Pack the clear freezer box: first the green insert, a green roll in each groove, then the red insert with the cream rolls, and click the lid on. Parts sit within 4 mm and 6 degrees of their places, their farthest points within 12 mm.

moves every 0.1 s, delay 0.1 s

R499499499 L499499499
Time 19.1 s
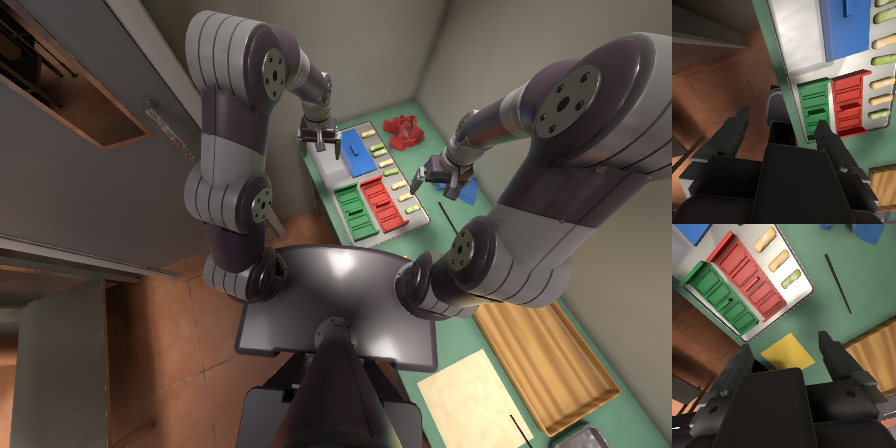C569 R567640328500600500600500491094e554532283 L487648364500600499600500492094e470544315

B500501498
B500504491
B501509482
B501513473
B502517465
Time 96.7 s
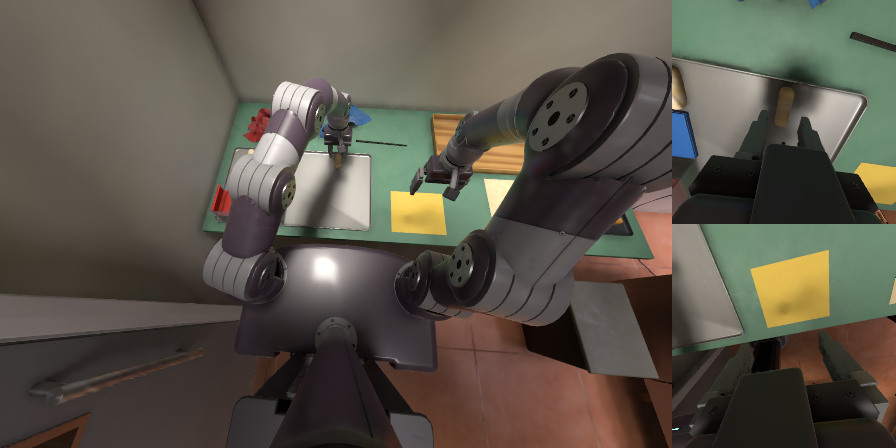C569 R567641328500600500600500491094e554534281 L500680389500600500600500494044e481581337

hold
hold
L500509499
L500519499
L499522500
L499519500
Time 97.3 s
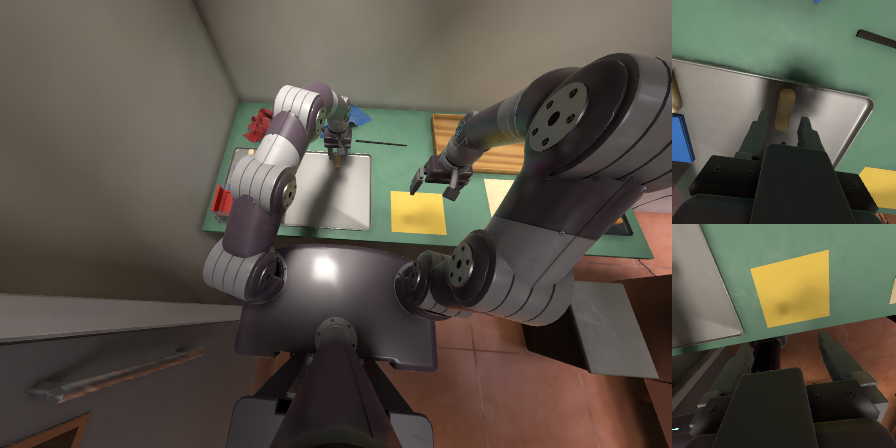C569 R567641328500600500600500491094e554534281 L500685389500600499600500494044e481584338

L499513499
L499506499501499500477
hold
hold
L500498499
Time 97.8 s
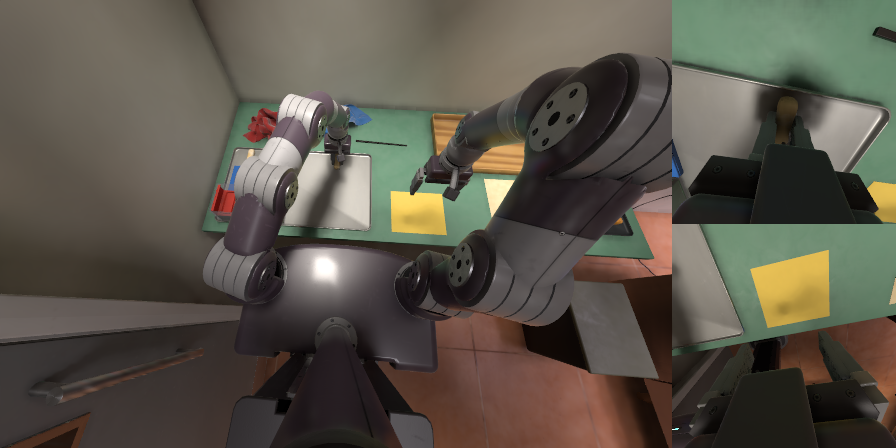C569 R567641328500600500600500491094e554534281 L500691389500600500600500495024e481589339

hold
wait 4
L498489498
L497477497
L491465492
L484458486
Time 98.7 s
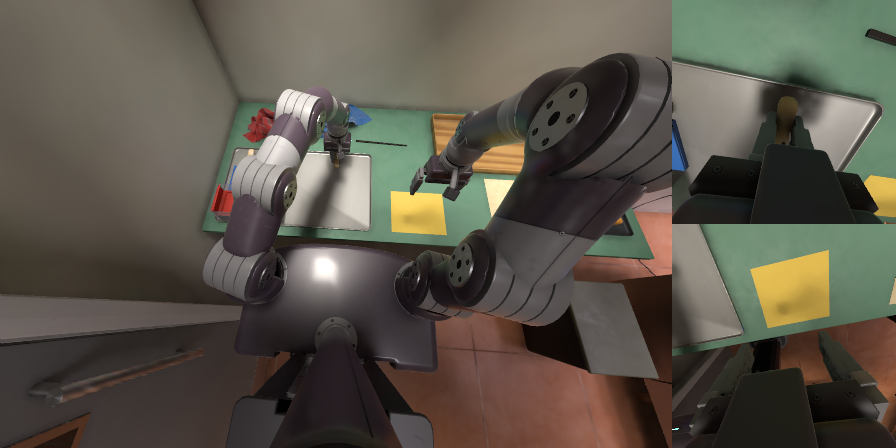C569 R567641328500600500600500491094e554534281 L499685388500600500600500495024e480580337

L474459480
L466467474
L461476470
L458484467
L457490465499499500500
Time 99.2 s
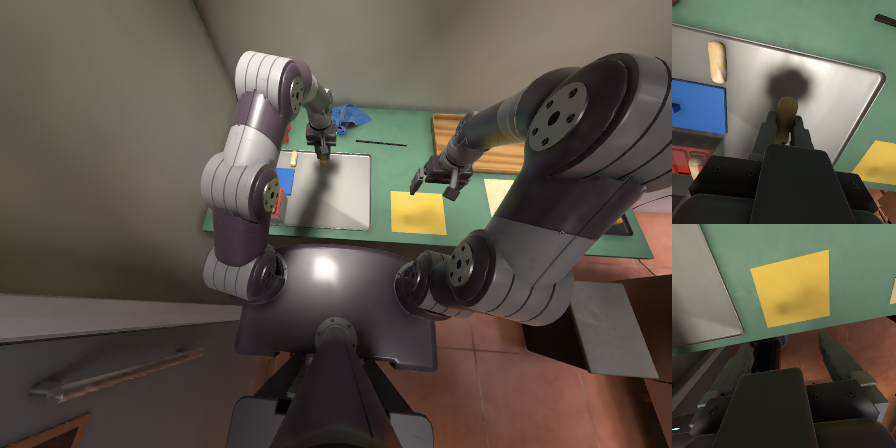C569 R567641328500600500600500491094e554534281 L485668377500600501600500495024e471561329

L456495465
Re500501500 L456498465e477481488
L456499465
L456499465
L456500465499499501500
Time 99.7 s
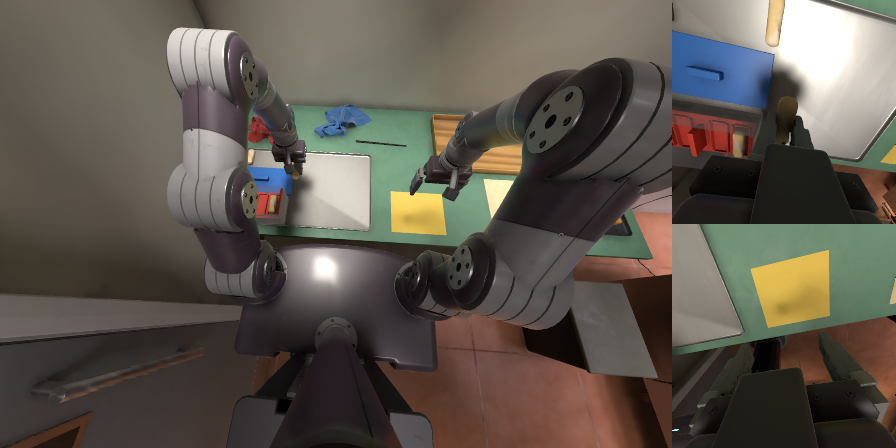C569 R567641328500600500600500491094e554535281 L462666359501600501600499496024e458550320

L457500466
L458500467
L463499470
L470499475
L478499482
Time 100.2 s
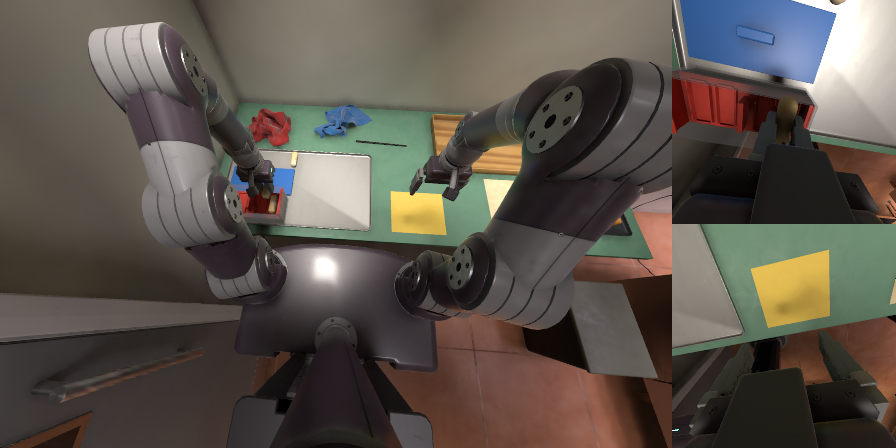C569 R567641328500600500600500491094e554535282 L438665340501600500600499497024e443544311

L485500488
L492500494
L498500497500499501500
hold
L500499499500500501500
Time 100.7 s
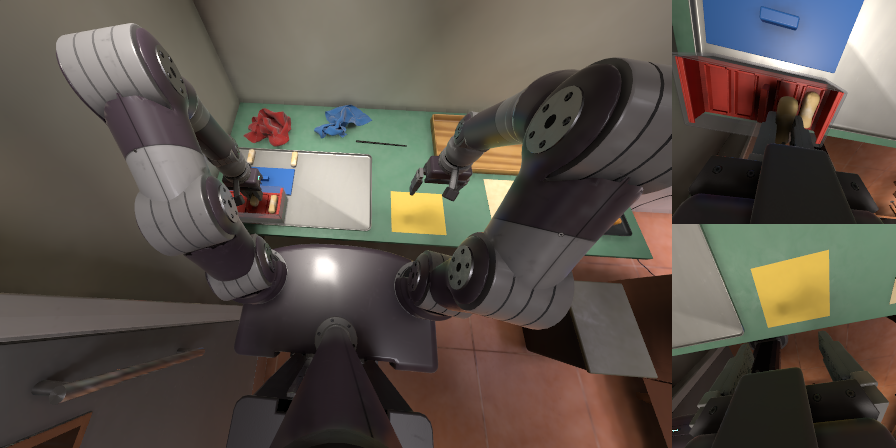C569 R567641328500600500600500491094e554535281 L433666336501600500600499497024e441544309

hold
hold
L500509499
L499520498
L499524499
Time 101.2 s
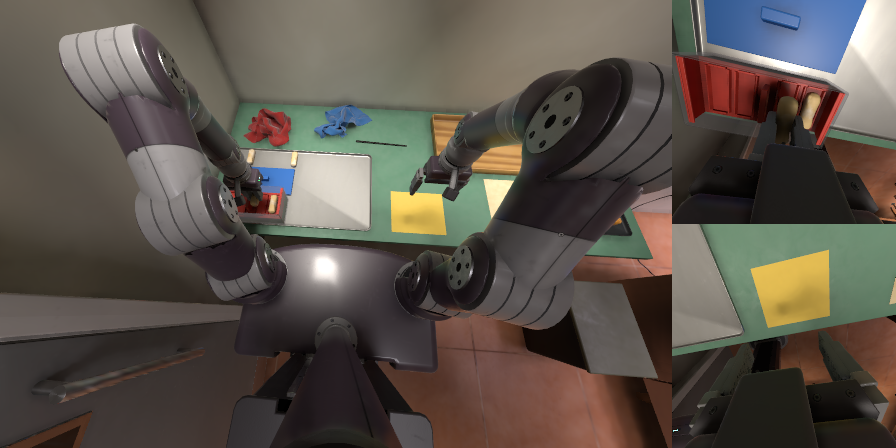C569 R567641328500600500600500491094e554535282 L432667336500600500600500497024e440545311

L500522500
L500517499
L500511499
L500505498
hold
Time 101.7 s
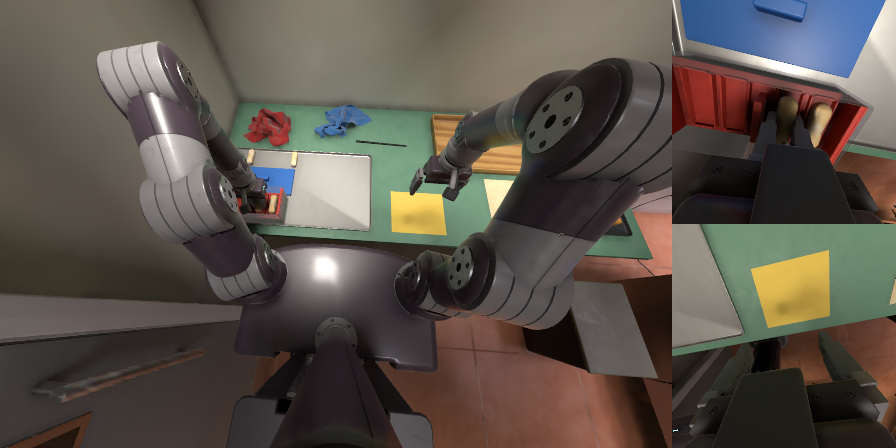C569 R567641328500600500600500491094e554535281 L432678335500600500600500497024e438554318

hold
hold
L501499499500500500506
hold
hold
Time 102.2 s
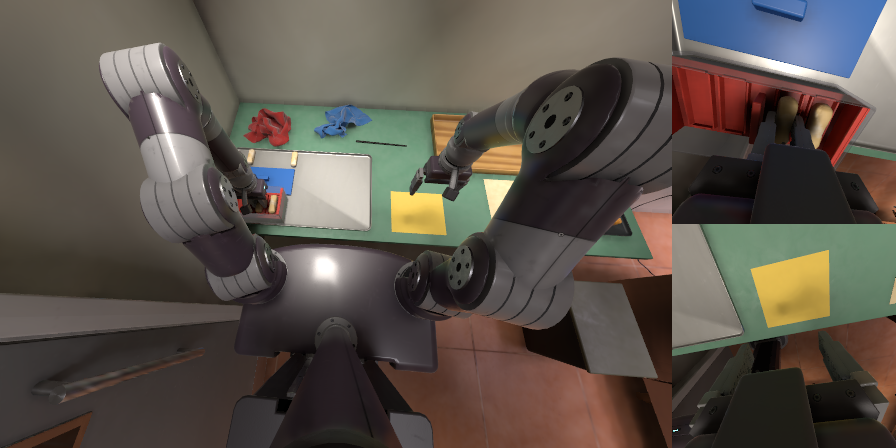C569 R567641328500600500600500491094e554535281 L432679335500600500600500497030e438554318

hold
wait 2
L500487499
L501475501
L505472511
L510474523
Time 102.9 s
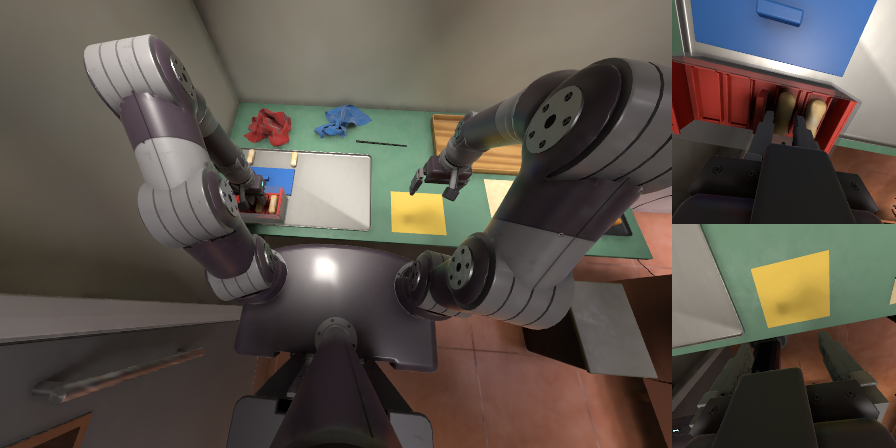C569 R567641328500600500600500491094e554535281 L433672336500600500600500497030e439550315

L516481536
L520489545500501499500
L521493549
L521496550500501500514
L521500549
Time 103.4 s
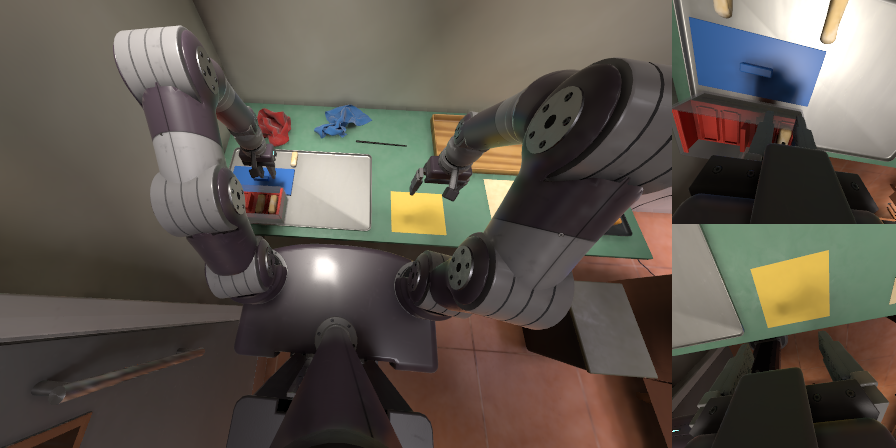C569 R567641328500600500600500491094e554535281 L442664359500600499600500496030e447549318

L521503549501501499500
L521509548501501499500
L519515545
L516524539501501500500
L513531530
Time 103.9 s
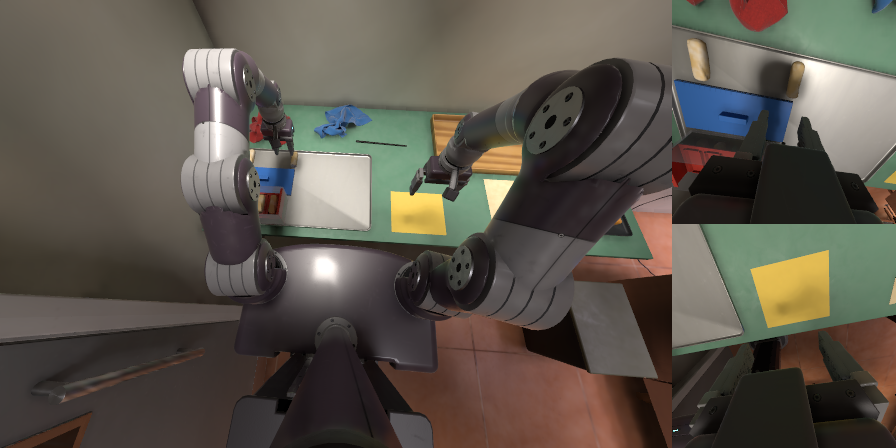C569 R567641328500600500600500491094e554535281 L453669385500600499600500495044e453563333

L507529517
L502522506
L500511500
L500503499
hold
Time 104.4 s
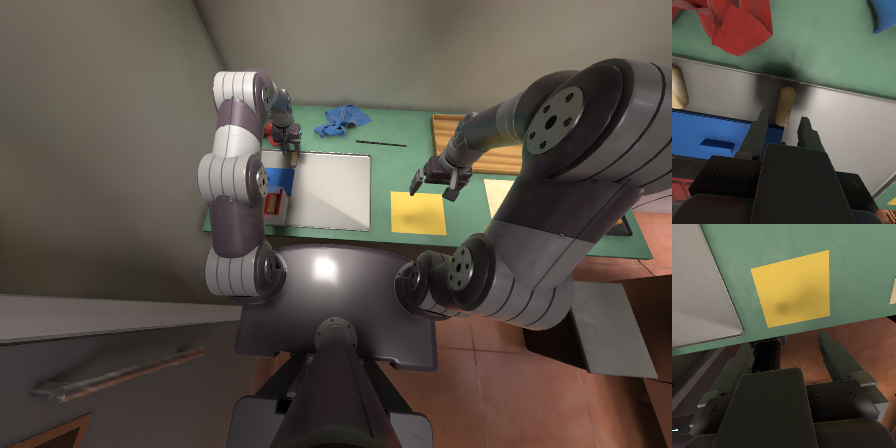C569 R567641328500600500600500491094e554535281 L456681392500600499600500494044e455577340

hold
hold
L500510499
L500519499
L501521500
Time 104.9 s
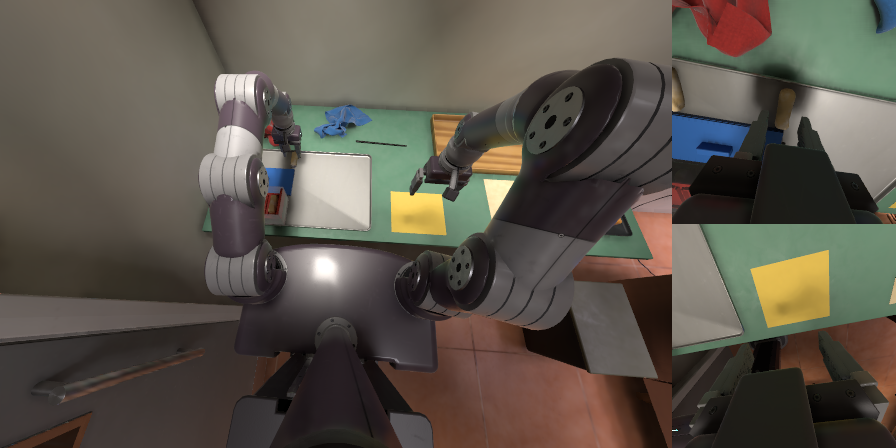C569 R567641328500600500600500491094e554535281 L456684392500600499600500494044e455578341

L501517500
L500511499
L500506498501500499477
hold
hold
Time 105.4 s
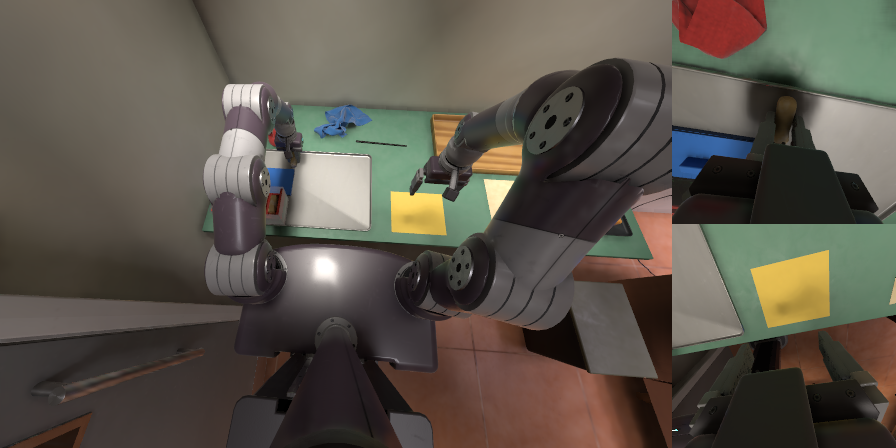C569 R567641328500600500600500491094e554535281 L456691392501600500600499494023e455584343

hold
L499488499
L497476497500500501500
L492465491
L487458484500499501500
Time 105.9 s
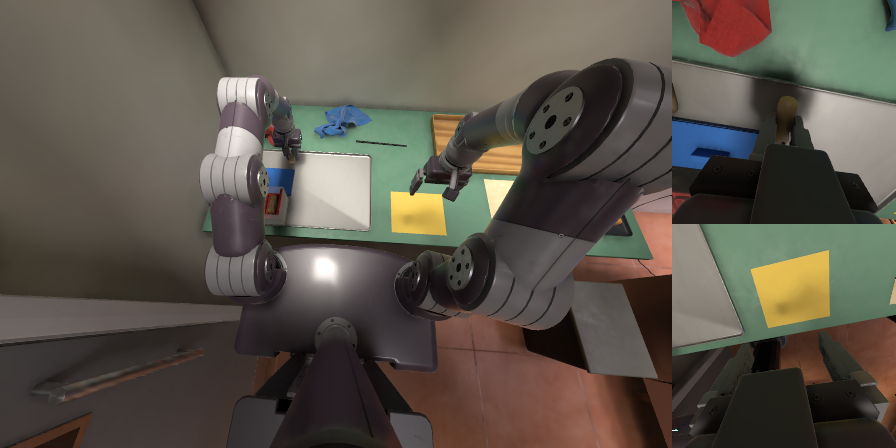C569 R567641328500600500600500491094e554535281 L455682390500600500600500494023e454576339

L478460475500499502500
L471468468499500503500
L466476464499500503500
L464484461499499503500
L462490459499499504500
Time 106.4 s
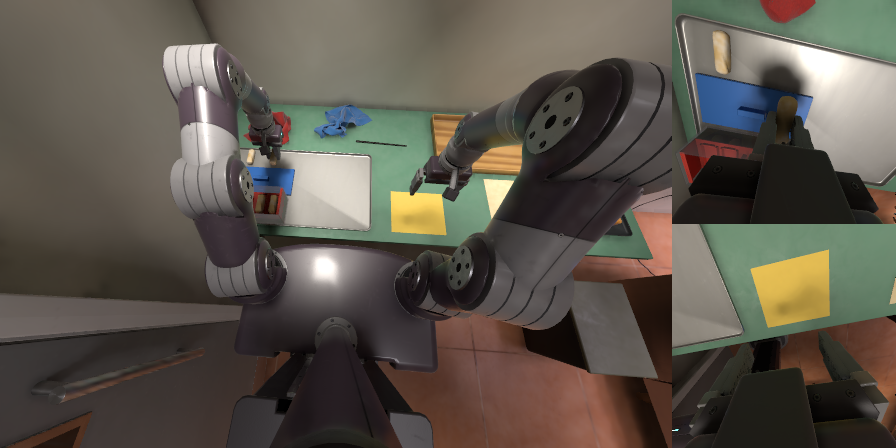C569 R567641328500600500600500491094e554535281 L441667376496600501600504495023e449560330

L462494459500500504500
L462497458500500504500
L461499457499499504500
L462499458499499504500
L463499460499499504500
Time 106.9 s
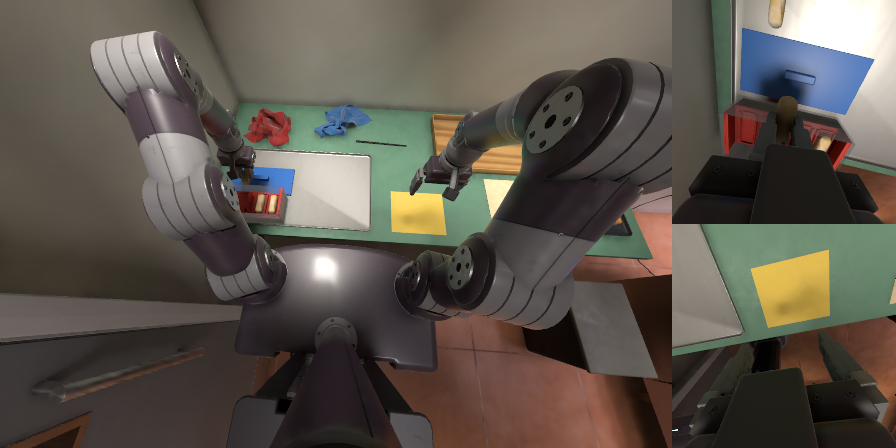C569 R567641328500600500600500491094e554535281 L418665352489599501599511496023e437549315

L468500465499499503500
L473499470500500503500
L481499478500500503500
L488499485
L493499492
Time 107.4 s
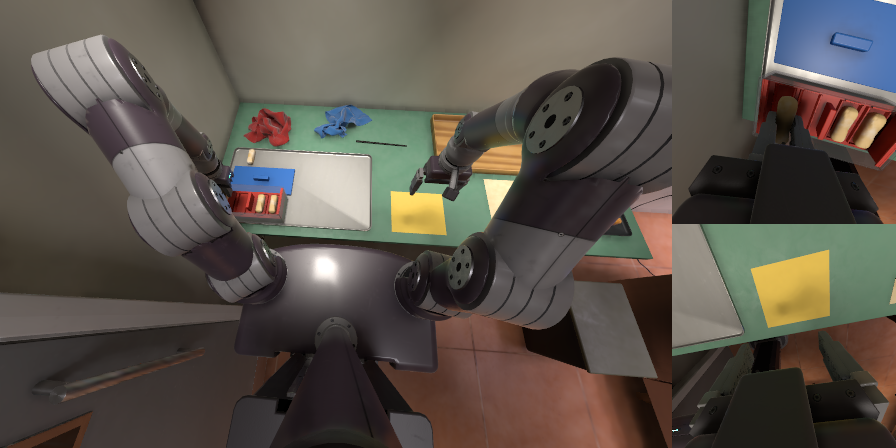C569 R567641328500600500600500491094e555535282 L406665339485599502599515497023e432547309

L498499497
hold
hold
hold
hold
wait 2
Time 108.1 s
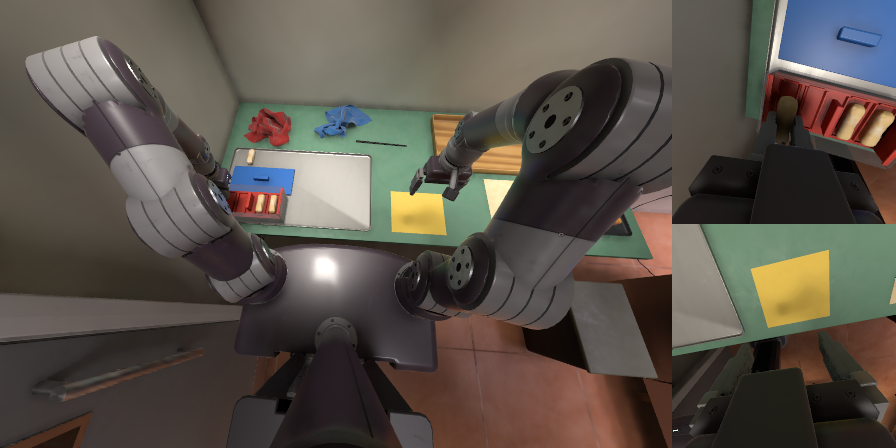C569 R567641328500600500600500491094e554535281 L405665337485599501599515497023e431547308

L501499499
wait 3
L500510500
L499520500500499500500
L498524500
Re500501500 L497523500e491517513
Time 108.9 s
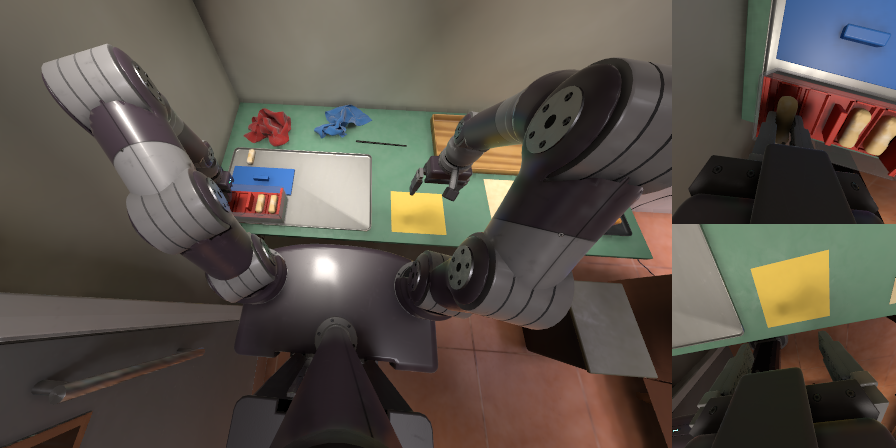C569 R567641328500600500600500491094e554535281 L405671338485599501599515498023e429550311

L498518499e493514510
L498511499e496509505
Re500499501 L499504499
L500500499
L501499499
